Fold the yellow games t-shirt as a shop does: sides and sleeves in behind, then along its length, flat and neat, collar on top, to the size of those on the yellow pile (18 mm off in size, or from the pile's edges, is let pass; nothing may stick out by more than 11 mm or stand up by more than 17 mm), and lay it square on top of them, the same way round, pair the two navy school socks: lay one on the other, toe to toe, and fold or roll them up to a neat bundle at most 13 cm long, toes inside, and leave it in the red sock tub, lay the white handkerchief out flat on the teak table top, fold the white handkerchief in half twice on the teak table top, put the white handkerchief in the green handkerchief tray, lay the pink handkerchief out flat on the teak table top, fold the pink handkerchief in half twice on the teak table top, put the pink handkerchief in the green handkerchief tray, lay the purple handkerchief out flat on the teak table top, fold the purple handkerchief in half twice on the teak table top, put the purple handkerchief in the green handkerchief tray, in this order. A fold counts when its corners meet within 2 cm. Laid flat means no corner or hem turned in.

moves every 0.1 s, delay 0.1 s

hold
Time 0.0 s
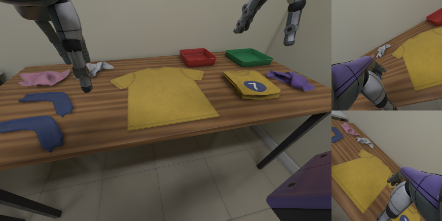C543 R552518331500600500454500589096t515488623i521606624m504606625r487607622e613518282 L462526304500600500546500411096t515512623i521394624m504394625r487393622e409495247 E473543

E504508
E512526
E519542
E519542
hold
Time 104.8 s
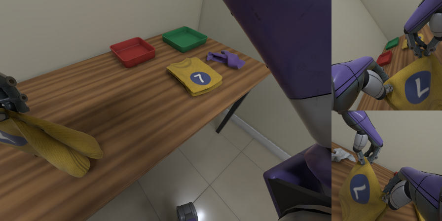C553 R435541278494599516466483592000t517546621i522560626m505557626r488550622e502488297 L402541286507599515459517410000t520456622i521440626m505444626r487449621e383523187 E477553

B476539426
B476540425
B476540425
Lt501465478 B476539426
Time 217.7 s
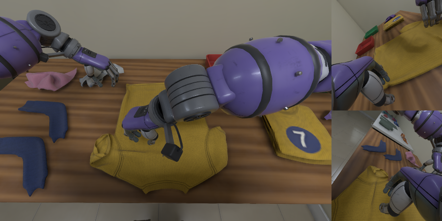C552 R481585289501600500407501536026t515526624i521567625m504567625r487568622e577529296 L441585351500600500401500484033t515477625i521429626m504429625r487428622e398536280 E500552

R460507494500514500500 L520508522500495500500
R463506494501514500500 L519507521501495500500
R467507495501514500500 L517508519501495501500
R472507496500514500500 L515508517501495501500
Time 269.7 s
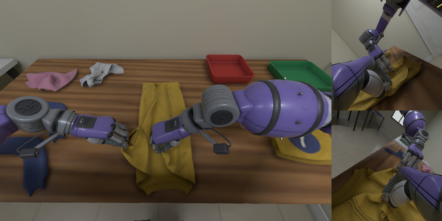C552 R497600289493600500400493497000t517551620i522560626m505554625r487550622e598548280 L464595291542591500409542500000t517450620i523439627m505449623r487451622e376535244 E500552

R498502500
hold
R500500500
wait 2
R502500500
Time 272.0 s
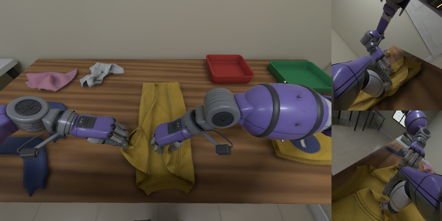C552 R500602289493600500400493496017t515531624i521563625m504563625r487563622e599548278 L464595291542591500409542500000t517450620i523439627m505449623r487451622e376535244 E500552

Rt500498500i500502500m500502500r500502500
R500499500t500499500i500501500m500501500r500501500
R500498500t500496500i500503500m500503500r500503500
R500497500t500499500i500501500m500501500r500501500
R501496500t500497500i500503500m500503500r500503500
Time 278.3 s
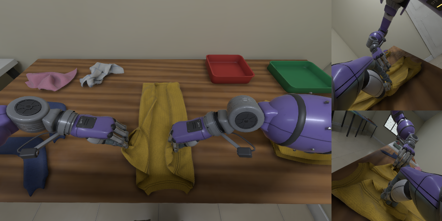C552 R508602291479598500402479500000t514551623i522549625m504546625r487547622e610549266 L464595291542591500409542500000t517450620i523439627m505449623r487451622e376535244 E500552

R500490501500499502500
R500489501500499502500
R501490501500500502500t507536477i495475486m502489493r500501500
R501492501500500502500t504518490i497488494m501499498r500506500
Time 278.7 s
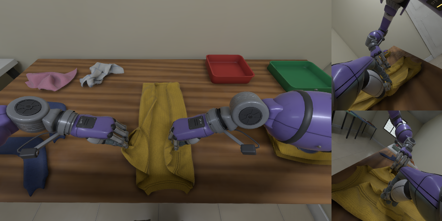C552 R508598291477597500403477499000t514551623i522549625m504546625r487547622e610548265 L464595291542591500409542500000t517450620i523439627m505449623r487451622e376535244 E500552

R500494501500500503500t502501498i498496498m501502499r500504500
R500496501500500503500t501485502i500506500m500510501r500509500
R501498502499500503500t501490502i500500499m500504501r500502500
R503498503500500503500t501486502i500505499m500510501r500506500e503497497
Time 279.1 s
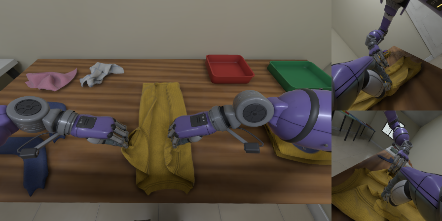C552 R508596292473596500404473499000t514549622i522554626m504549624r487554622e611547264 L464595291542591500409542500000t517450620i523439627m505449623r487451622e376535244 E500552

R504499503500500504500i500502500m500508502r500502500
R504499503500500504500t500482502i500507500m499512501r500508500
R503500503500500504500t500494500i500503500m500504500r500503500
R503500503500500504500t500492500i499507500m500508500r500507500
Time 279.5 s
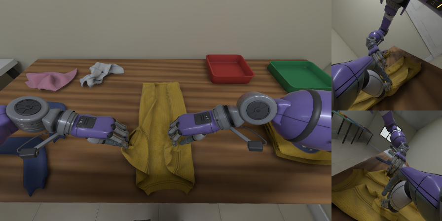C552 R510595293468595500405468499010t515534624i522560626m504559625r487560622e613546262 L464595291542591500409542500000t517450620i523439627m505449623r487451622e376535244 E500552

R503500503500500504500t500497501i499503500m501504501r501504500
R502500501500500504500t500492501i499508500m500508501r501509500
R501502500500500503500t500489500i500511500m500511500r500512500
R501504500500500502500t500488500i500512500m500512500r500512500
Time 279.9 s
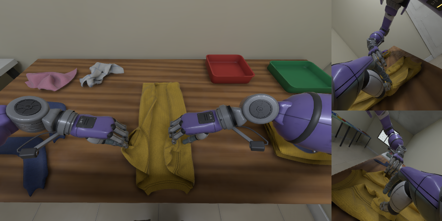C552 R511595294462593500407462499024t515527625i521567626m504567626r488568622e613548260 L464595291542591500409542500000t517450620i523439627m505449623r487451622e376535244 E500552

R500507500500500502500
R500508500500500502500i500504500m500504500
R500508500t500498500
R500504500500500501500
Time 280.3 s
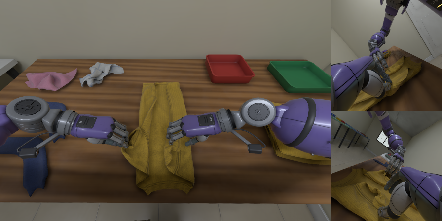C552 R511598294460591500409460499045t515517625i521577626m504577626r488577622e614550259 L464595291542591500409542500000t517450620i523439627m505449623r487451622e376535244 E500552

hold
hold
R498502499
R496505497
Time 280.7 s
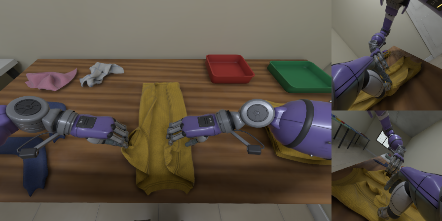C552 R511598294459591500409459499046t515516624i521577626m504577626r488577622e613550258 L464595291542591500409542500000t517450620i523439627m505449623r487451622e376535244 E500552

R494505497
R492503498
R491502498
R490501498
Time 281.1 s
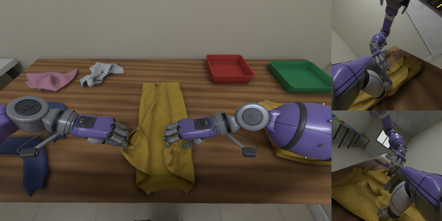C552 R508600293459591500409459499046t515516624i521577626m504577626r488578622e612552260 L464595291542591500409542500000t517450620i523439627m505449623r487451622e376535244 E500552

R489499499
R489499499
R488500499e493499511
R488500499
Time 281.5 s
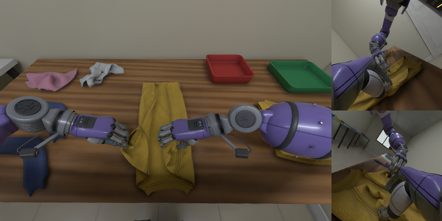C552 R503600292459591500409459499046t515516624i521577626m504577626r488578622e610553263 L464595291542591500409542500000t517450620i523439627m505449623r487451622e376535244 E500552

R489500500
R489500500
R489499500
R489499500
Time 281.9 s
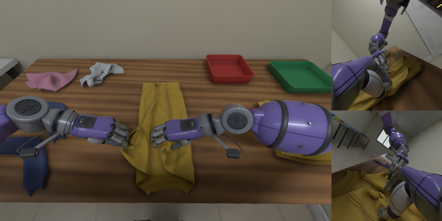C552 R498600292459591500409459499046t515516624i521577626m504577626r488578622e607553267 L464595291542591500409542500000t517450620i523439627m505449623r487451622e376535244 E500552

R489499499
R489499499
R489499500
R490499500
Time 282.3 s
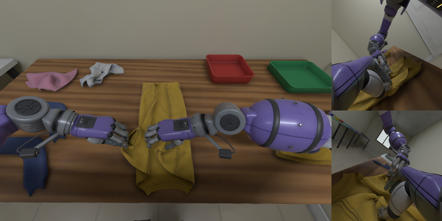C552 R493600292459591500409459499046t515516624i521577626m504577626r488578622e604554270 L464595291542591500409542500000t517450620i523439627m505449623r487451622e376535244 E500552

R494499500
hold
hold
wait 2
R498501500t500502500i500498500m500498500r500499500
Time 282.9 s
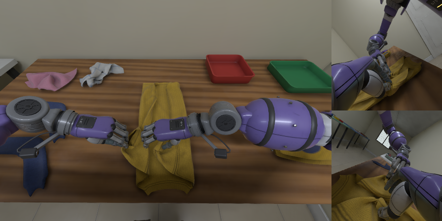C552 R491599292459591500409459499046t515516624i521577626m504577626r488578622e602554272 L464595291542591500409542500000t517450620i523439627m505449623r487451622e376535244 E500552

R495502500499500501500t500503500i500497500m500497500r500497500
R494503500499500502500t501508499i500495499m500497499r500494500
R494502501500500503500t500502500i500497500m500498500r500498500
R493501501t500505499i500496499m500498499r500495500
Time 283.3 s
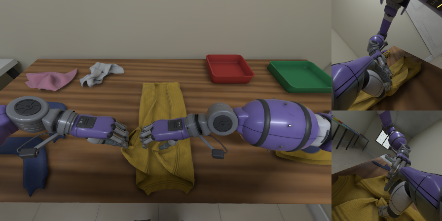C552 R489600292457590499410457500037t515521624i521573625m504574625r488573622e601555273 L465595291542591500409542500000t517450620i523439627m505449623r487451622e376535244 E500552

R493501500500500502500t501513497i500492498m500495499r500495500
R493501500500500502500t500501500i500499500m500499500r500498500
R493501500500500503500t501508499i500495500m500497500r500497500
R493500501500500503500t499495502i500502502m500499501r500501500
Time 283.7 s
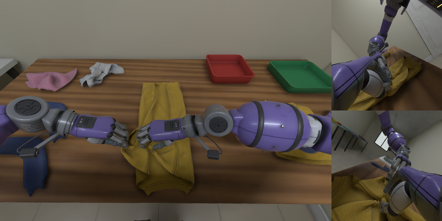C552 R486601292454589499411454499028t515527623i521569625m504571625r488570622e600557273 L464595291542591500409542500000t517450620i523439627m505449623r487451622e376535244 E500552

R493500501500500502500t500503500i500499500m500499500r500497500
R492500501500500502500t501512497i500493498m500495499r500496500
R493500501500500502500t500498500i500500499m500498500r499500500
Ri500502501r500502500
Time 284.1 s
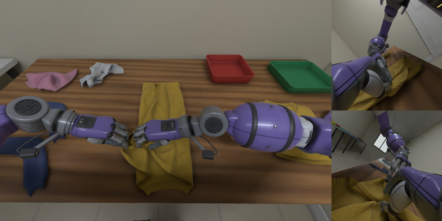C552 R483601292451587499413451500017t516534622i521564624m504568624r488566622e598559274 L464595291542591500409542500000t517450620i523439627m505449623r487451622e376535244 E500552

R498499500500500501500t499491502
hold
R500500500
hold
hold
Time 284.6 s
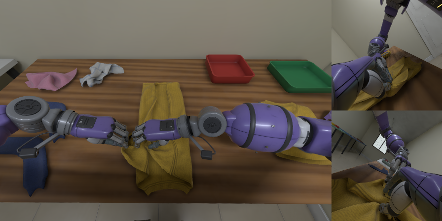C552 R482600292450587499413450499028t515525624i521568626m504568625r488569622e597560274 L464595291542591500409542500000t517450620i523439627m505449623r487451622e376535244 E500552

hold
R500497500500500499500e500493504
R500494500
R500492500501501498500
R501493500
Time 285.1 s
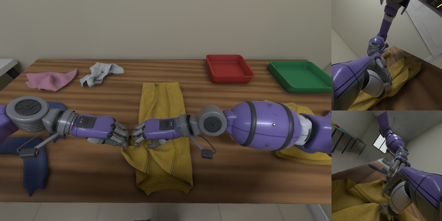C552 R482599292451587499413451500028t515525624i521568626m504568625r488569622e597558275 L464595291542591500409542500000t517450620i523439627m505449623r487451622e376535244 E500552

R501494500500500498500
R501496500500500497500
R502497499500500496500
R504498499500500494500
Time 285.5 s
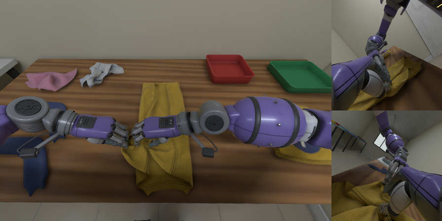C552 R483597292454589500411454500028t515525624i521568626m504568625r488569622e597556277 L464595291542591500409542500000t517450620i523439627m505449623r487451622e376535244 E500552

R508499498500500493500
R511500496500500491500t500501500r500499500
R515500494500500491500
R519500493500500491500
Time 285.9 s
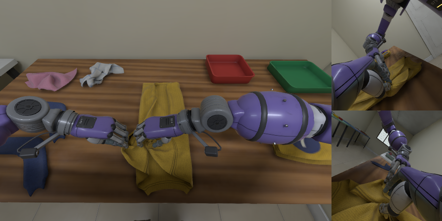C552 R486596291463593500407463500028t515525624i521568626m504568625r488569622e598552278 L465595291542591500409542500000t517450620i523439627m505449623r487451622e376535244 E500552

R520500493500500490500
R520500493500500490500i500499500
R518500494500500491500m500499500
R517501494500500492500
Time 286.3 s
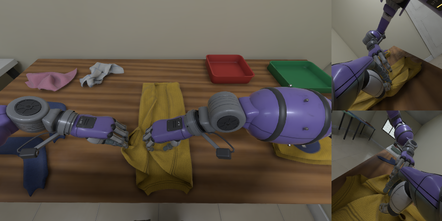C552 R495597288477597501403477500027t515526624i521568626m504568625r488568622e602548276 L464595291542591500409542500000t517450620i523439627m505449623r487451622e376535244 E500552

R516503494500499492500
R517505495499500493500e506492496
R515508495499500493500e505493497
R512509496500500494500
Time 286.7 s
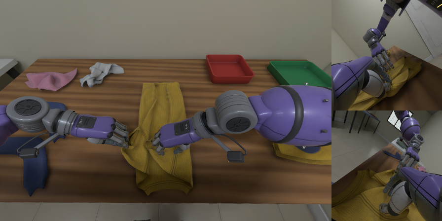C552 R503598286488599500401488500026t515526624i521567626m504567625r488568622e605545274 L465595291542591500409542500000t517450620i523439627m505449623r487451622e376535244 E500552

R508510497500500496500
R506510498500500497500
R504509498
R503507499
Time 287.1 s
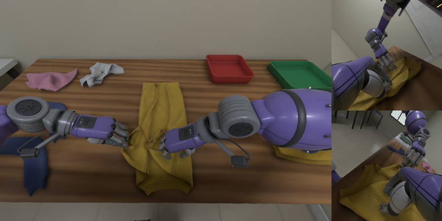C552 R507602285495600500400495500026t515526624i521567626m504567625r488568622e606545272 L464595291542591500409542500000t517450620i523439627m505449623r487451622e376535244 E500552

R504505500
R505502500
R506501500
R506500500
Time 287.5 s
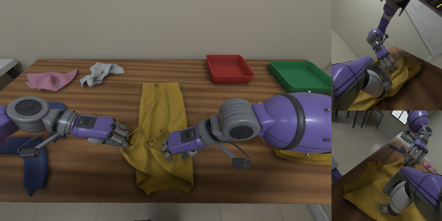C552 R509604284495600500400495500026t515526624i521567626m504567625r488568622e607545271 L465595291542591500409542500000t517450620i523439627m505449623r487451622e376535244 E500552

R506500500
R506500500
R507500500
R507500500 Lm500510495
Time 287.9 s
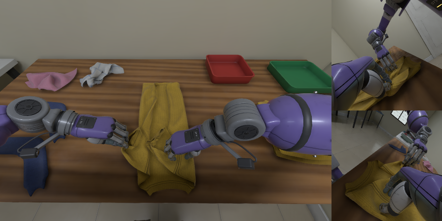C552 R511604284495600500400495500026t515526624i521567626m504567625r488568622e609545269 L465595291542591500409542500000t517450620i523439627m505449623r487451622e376535244 E500552

R507500500
R506500500
R504500500
Li497532485
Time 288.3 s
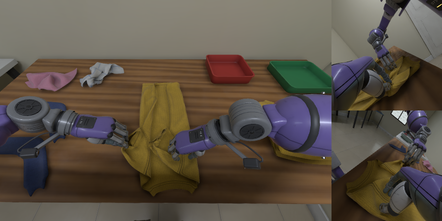C552 R514604284495600500400495500026t515526624i521567626m504567625r488568622e611544266 L465595291542591500409542500000t517450620i522439627m504450623r487451621e376535244 E500552

hold
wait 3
R500497500t500499501 L501497500
R501494500500500501500i500501500m500501501 L503494500500500501500
R501492500t500499500m500501500 L504493500
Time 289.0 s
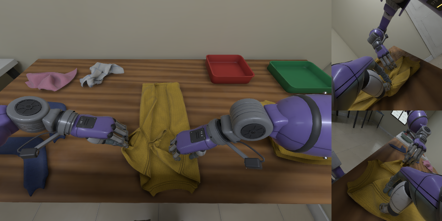C552 R515604284495600500400495500026t515526624i521567626m504567625r488568622e611543266 L465595291542591500409542500000t516450620i522439627m504451623r487451621e376535244 E500552

R501491500500501501500r500501500 L505493500500500502500
R501490500 L506492501500500502500
R502490500500501501500t500499500i500501500m500502500r500502500 L508492500500500502500
R505488503500504502500 L510493500500500503500
